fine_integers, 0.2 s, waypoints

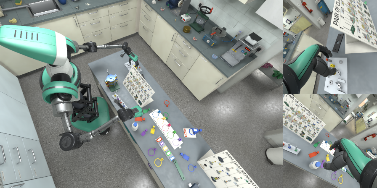R 470 -400 321, 0 0 -100, 92 39 0, 36, tips 15 12 124, 15 81 125, 7 44 74, -10 40 66, -22 39 59. L 601 194 128, 0 2 -100, -78 63 1, 46, tips 15 -15 124, 24 -74 125, 6 -77 125, -10 -40 66, -22 -39 59. Base. Camera 351 -679 1214, 20 42 -88, 96 -25 10
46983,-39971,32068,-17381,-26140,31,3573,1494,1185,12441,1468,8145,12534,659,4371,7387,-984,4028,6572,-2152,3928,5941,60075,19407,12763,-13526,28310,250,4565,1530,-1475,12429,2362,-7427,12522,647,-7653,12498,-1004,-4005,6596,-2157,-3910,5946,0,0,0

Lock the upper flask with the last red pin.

46978,-39972,32067,-17373,-26135,22,3548,1498,1121,12441,1464,8139,12536,660,4354,7309,-990,3998,6557,-2134,3929,5947,65413,19986,11526,-16059,26953,66,2907,1530,-2475,12429,2362,-6927,12522,647,-6553,12498,-1008,-4012,6586,-2066,-3874,5899,6,-7,-1
